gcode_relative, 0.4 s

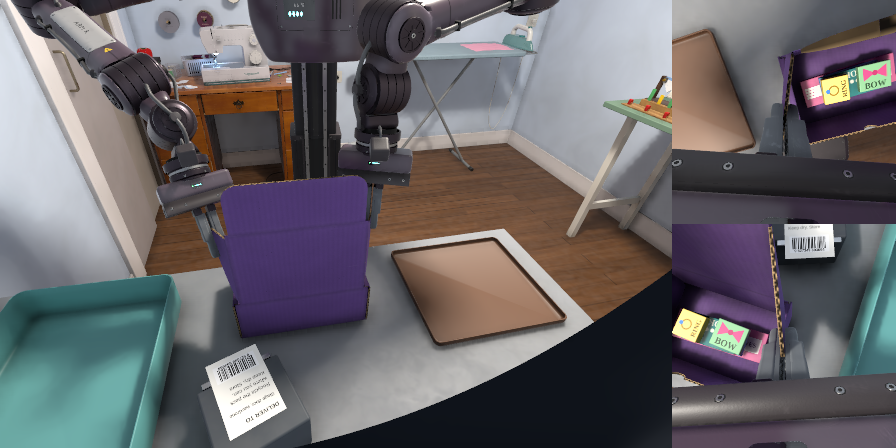R 550 -185 984, 50 28 -82, 49 -87 0, 2. L 530 69 1016, 18 -4 -98, -25 -97 -1, 2. Base. Camera 1003 -33 1371, -79 8 -60, 9 100 1

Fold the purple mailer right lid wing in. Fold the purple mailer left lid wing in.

T1 G91 G1 X-10.7 Y16.3 Z-4.0 A1.3 B-2.5 C-15.7 S0.4
T2 G91 G1 X-7.1 Y-14.9 Z-3.2 A-0.5 B-2.8 C15.9 S0.4
